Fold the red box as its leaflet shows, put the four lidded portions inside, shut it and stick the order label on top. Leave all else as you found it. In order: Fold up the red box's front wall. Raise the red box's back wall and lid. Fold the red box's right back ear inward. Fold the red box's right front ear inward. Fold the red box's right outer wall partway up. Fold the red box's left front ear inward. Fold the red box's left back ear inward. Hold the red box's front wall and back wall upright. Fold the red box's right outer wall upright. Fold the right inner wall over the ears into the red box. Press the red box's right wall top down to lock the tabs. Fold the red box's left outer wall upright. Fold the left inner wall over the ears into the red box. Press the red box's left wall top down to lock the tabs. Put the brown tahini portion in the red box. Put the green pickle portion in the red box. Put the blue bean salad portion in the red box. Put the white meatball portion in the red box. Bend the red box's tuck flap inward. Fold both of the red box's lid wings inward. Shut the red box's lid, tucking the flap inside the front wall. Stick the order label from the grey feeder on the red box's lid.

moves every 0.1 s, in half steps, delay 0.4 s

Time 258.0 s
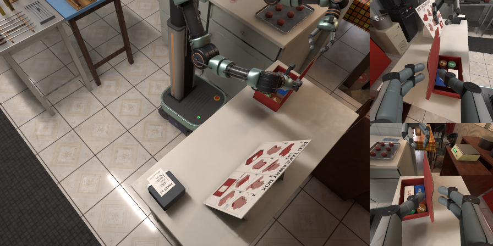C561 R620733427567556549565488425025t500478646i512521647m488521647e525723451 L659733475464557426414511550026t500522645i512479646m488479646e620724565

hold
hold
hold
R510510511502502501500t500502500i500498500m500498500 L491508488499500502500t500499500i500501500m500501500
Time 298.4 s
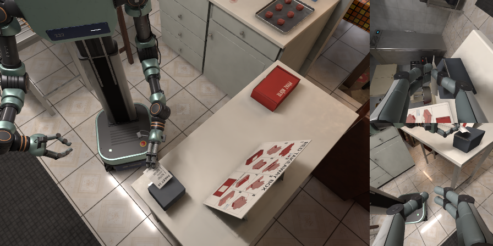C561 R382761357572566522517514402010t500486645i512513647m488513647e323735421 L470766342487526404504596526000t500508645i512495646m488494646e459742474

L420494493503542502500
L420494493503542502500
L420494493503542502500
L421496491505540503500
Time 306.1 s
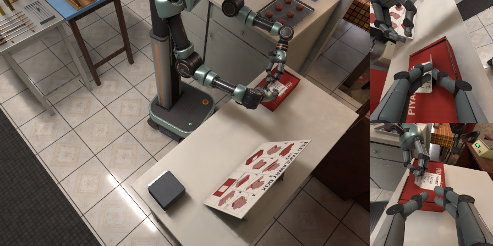C561 R608767437558556559578483440010t500486645i512513647m488513647e508733447 L617778465475560424449558563000t500508645i512495647m488493647e566735553

R552522553
R552522553
R543522545
R525522527
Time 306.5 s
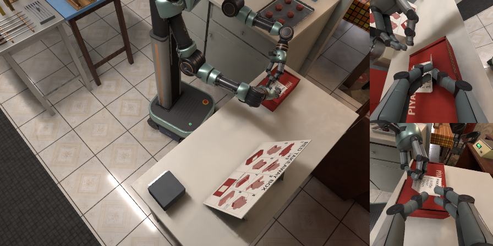C561 R613770442558556559578483440010t500486645i512513647m488513647e513733451 L617778465475560424449558563000t500508645i512495646m488494646e566735553

R510520514
R501520506
R499518502
R497518501
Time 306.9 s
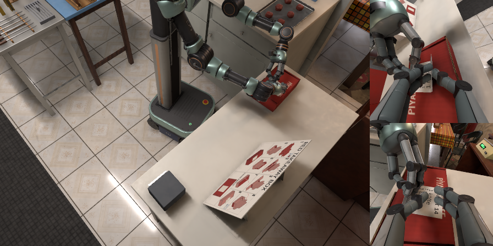C561 R624775453558556559578483440010t500486645i512513647m488513647e521730458 L617778465475560424449558563000t500508645i512495646m488494646e566735553

R496518500m500501500
hold
Rm500503501
Rm500503502
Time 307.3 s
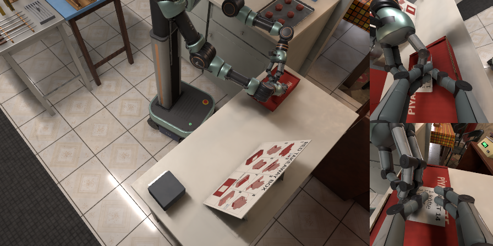C561 R626779454558556559578482440010t500486645i512513647m488512646e523729458 L617778465475560424449558563000t500508645i512495646m488494646e566735553

hold
Rm500504502
Rm500504503
Rm500505503 Lt500496498i500503499m500502499
Lt500499500i500501500m500501500
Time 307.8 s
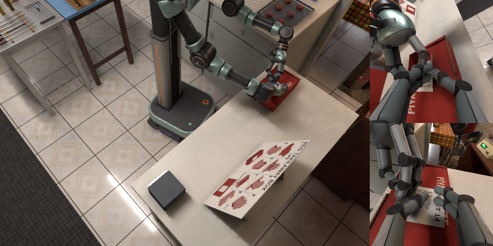C561 R626780454559555559578481440009t500486645i512513647m488511645e524729458 L617779465475560424449558563000t500508645i512495646m488494646e567735553

Lt500502500i500498500m500498500
Rm500506503 Lt500503500i500497500m500497500
Lt500504500i500496500m500496500
Rm500507504 Lt500507500i500492500m500493500
Lt500508500m500494500
Lt500507500
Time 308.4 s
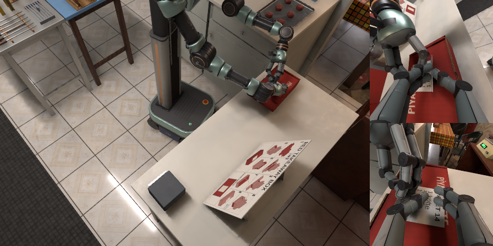C561 R626780454559555559578481440009t500486645i512513647m488511646e524729458 L617778465475560424449558563000t500509645i512494646m488493647e567735553

Rm500508503 Lt500505500
hold
Rm500509503 Li500499500m500499500
Rm500509504
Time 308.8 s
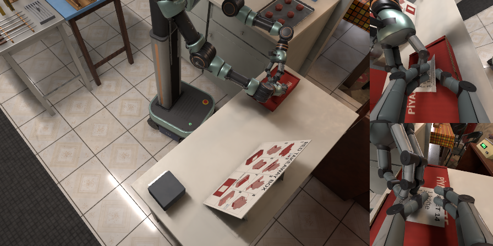C561 R626780454559555559578481440009t500486645i512513647m488511646e524729458 L617779465475560424449558563010t500515645i512488646m488488646e567735553

Rm500509504 Lt500500501
hold
Rm500510504 L496494502t500503500i500497500m500497500
L493490507
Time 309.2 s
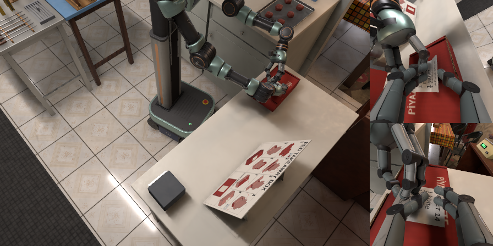C561 R626780454559555559578481440009t500486645i512513647m488511646e524729458 L617778465475560424449558563017t500519645i512486646m488486647e567735553

L488484511t500503500
Rm500511504 L484480518
Rm500511504 L485478521t500509499i500492500m500492500
L491482522t500505499
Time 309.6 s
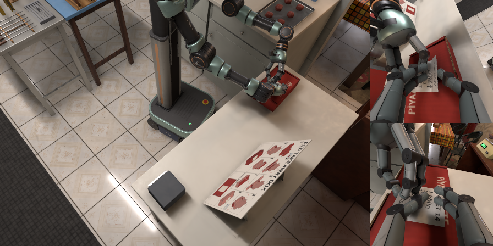C561 R626780454559555559578481440010t500486645i512513647m488512646e524729458 L617778465475560424449559563018t500519646i512485646m488485647e566735553

Rm500509503 L503486521t500503500m500494500
Rm500507502 L513490525t500499500
L520492529
Rm500507502 L522492533502500501500
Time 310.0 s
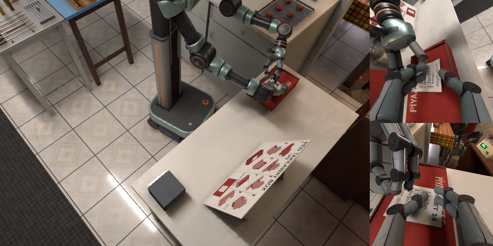C561 R626780454559555559578481440011t500486645i512513647m488514647e524729458 L615775468475560424449558563025t500524646i512481646m488481647e563737555

L531492529506498506500t500508500i500492500m500492500
L546498521514496516500
Rm500506503 L559504515521496523500
L566506511524494526500
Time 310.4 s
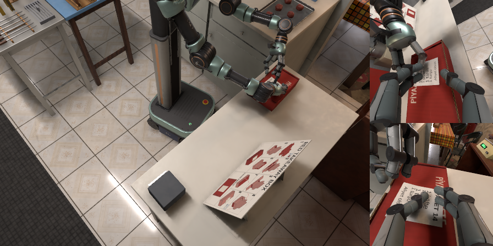C561 R626780454559555559578481440011t500486645i512513647m488514647e524729457 L616773473475560424449558563034t500526645i512475646m488475647e564738559

L570508508525494527500
Rm500506503 L572508509528492527500
L564508507526494526500
L551514506521494520500
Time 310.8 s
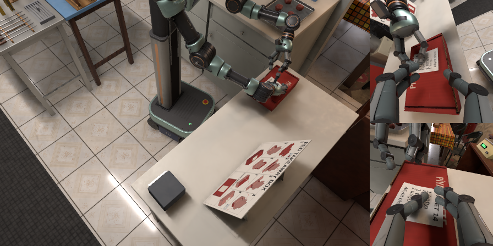C561 R626780455559555559578481440011t500486645i512513647m488515647e524729457 L625772478470564429443547567048t500533645i512468647m488468647e575735561

L536518506515496514500
Rm500506502 L517524503
L504524500
L498528499
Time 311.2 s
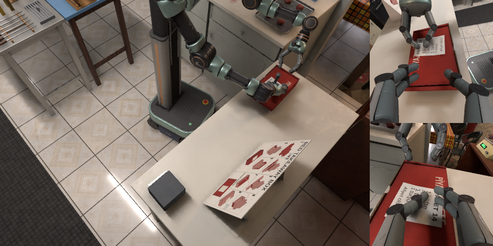C561 R626780454559555559578481440010t500486645i512513647m488514647e524729458 L639774480460569440433523570050t500534645i512467646m488467647e593722554

L498522499
L500512500
Rm500504502 L499512502
Rm500503502
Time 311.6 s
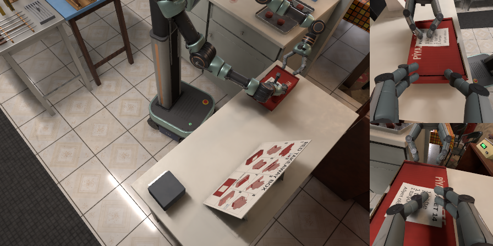C561 R626780454559555559578481440010t500486645i512513647m488514647e524729458 L644779481457570443430514570050t500534645i512467646m488467647e603711549

hold
R497514501m500502502 Lt500500501m500499500
R492508505
R486506510m500502502
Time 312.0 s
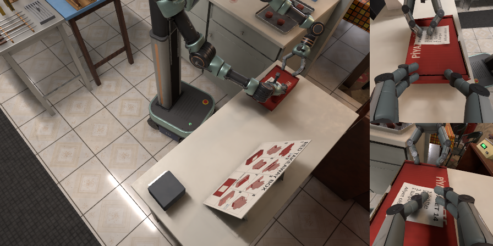C561 R625780455559555559578481440011t500486645i512513647m488515647e524729458 L643780481457570443430514570050t500534645i512467646m488467647e605707548

R479504518
R475506525m500497500
R473506528m500494498 L498512503501498498500
R471504527m500492497
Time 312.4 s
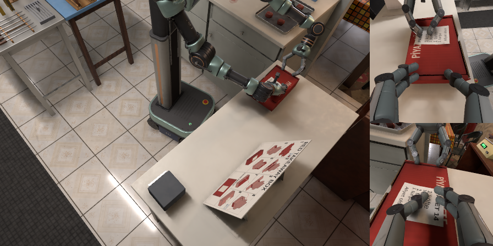C561 R625780455559556558578481440012t500486645i512513647m488517648e523729458 L643780481456570443431514571050t500534645i512467646m488467646e605707548

R471504527m500491497 Lt500499501m500498501
R473504525m500492497
R474504524m500493498
R474502524 Lt500499500
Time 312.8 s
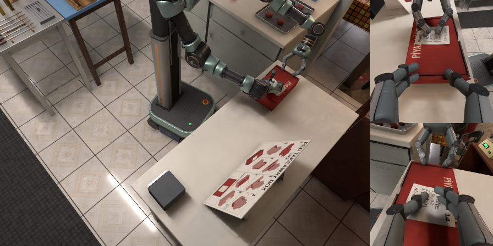C561 R620780459559556558578481440014t500486645i512513647m488520649e518733462 L644780481456570444431513571050t500535645i512467646m488468646e605707547

R475502525
R476500523 Lm500498500
R487490513m500499499
R495480504 Lm500497500
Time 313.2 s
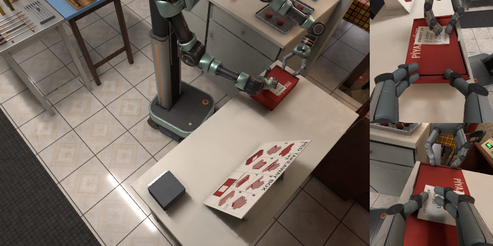C561 R615780464559556558578482440010t500486645i512513647m488512647e513736467 L644780481456570444431513571050t500534646i512467646m488467647e605708548

R500476500m500503500 L499512502
R500480500m500504501
R502486501
Lm500497501
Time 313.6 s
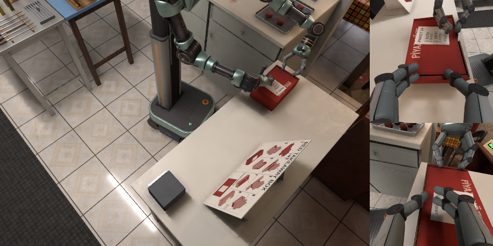C561 R611779467558556559578482440008t500486645i512513647m488509646e508738472 L643780481456570444431513571050t500534646i512467646m488467647e605708548

hold
hold
hold
hold
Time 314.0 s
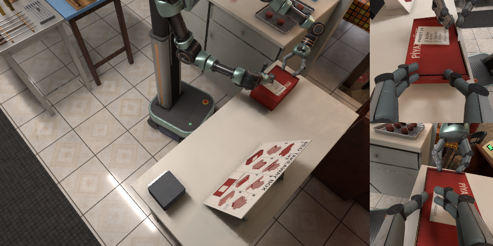C561 R611775468558556559578482440010t500486645i512513647m488513646e508738472 L643780481456570444431513571050t500534646i512467646m488467646e605707547

R502502497
hold
Lt500499500
hold
Lm500496501
L500500500500500500500
